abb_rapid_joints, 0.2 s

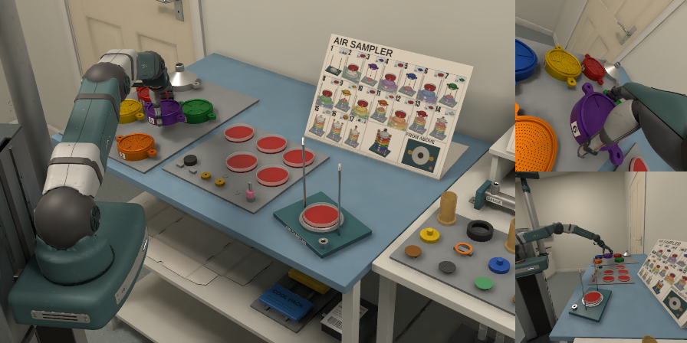R joints -93 66 49 28 0, 3 775 83, 0 0 -100, -5 100 0, 96, tips 15 -4 125, 22 113 120, 4 112 123. Torso joints 670. Base. Camera 609 -959 1085, -16 81 -56, 99 15 -6
MoveAbsJ [-93.1,66.0,49.1,27.7,0.0], vmax, fine, tool0;
g_MoveTo 96.0;
Set_thumb [15.4,-3.5,125.4];
Set_index [21.8,113.0,119.6];
Set_middle [3.8,112.2,122.5];
Set_torso [670.0];
Set_base [0.0,0.0,0.0];

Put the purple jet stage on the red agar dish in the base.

MoveAbsJ [-93.4,56.6,58.6,27.7,0.2], vmax, fine, tool0;
g_MoveTo 86.0;
Set_thumb [15.5,35.3,125.4];
Set_index [20.4,88.0,125.6];
Set_middle [4.8,95.1,124.5];
Set_base [0.3,0.0,0.0];
